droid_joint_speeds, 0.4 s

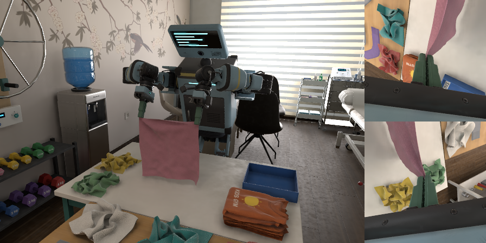R joints 121 24 -87 76 77 -82 -37, 659 -133 1108, 44 1 -90, 90 0 44, 2. L joints 121 24 -87 75 77 -83 -38, 662 136 1107, 44 0 -90, -90 -1 -44, 2. Torso joints 450. Base. Camera 1672 447 1420, -90 -34 -28, -36 93 2

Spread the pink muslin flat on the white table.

[-0.06, 0.17, -0.12, 0.45, -0.07, 0.07, 0.31, 1.00, -0.07, 0.19, -0.11, 0.48, -0.07, 0.07, 0.32, 1.00, 0.002, 0.000, 0.000, 0.000]
